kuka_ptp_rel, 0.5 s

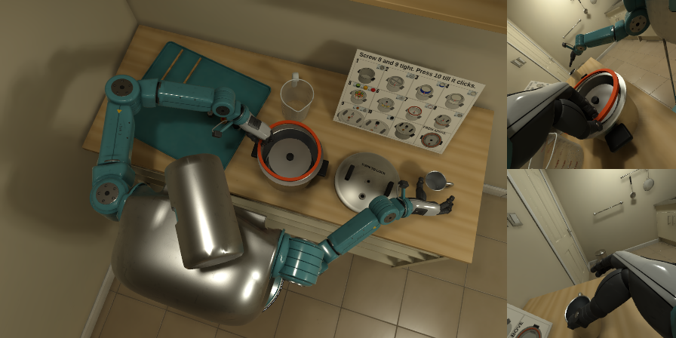R joints 4 4 37 105 -27 -45 104, 422 -603 156, 84 -29 -45, -33 -94 0, 92, tips 15 -7 124, 21 101 125, 4 100 125. L joints 89 27 -102 101 100 -39 -22, 398 -17 188, -2 -5 -100, -1 100 -5, 3, tips 15 -35 124, 20 -53 126, 4 -53 125. Torso joints 417. Base. Camera -42 -202 1395, 27 14 -95, 32 -95 -5

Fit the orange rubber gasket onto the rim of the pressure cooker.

R: PTP_REL {A1 -0.01, A2 -0.04, A3 -0.01, A4 0.07, A5 -0.04, A6 -0.02, A7 -0.01}
R: GRIP(92.9)
L: PTP_REL {A1 -2.48, A2 -0.41, A3 -0.15, A4 -1.22, A5 -0.75, A6 1.53, A7 -1.34}
L: GRIP(0.0)
